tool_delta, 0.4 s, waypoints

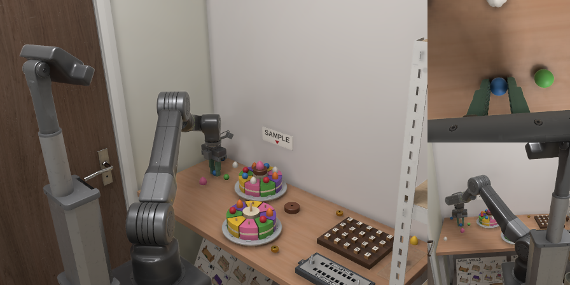R -58 985 1862, 0 100 0, 66 0 -75, 24. Base. Camera 999, -3 41 91, 100 7 0

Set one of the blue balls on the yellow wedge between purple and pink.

R497507479500500500476
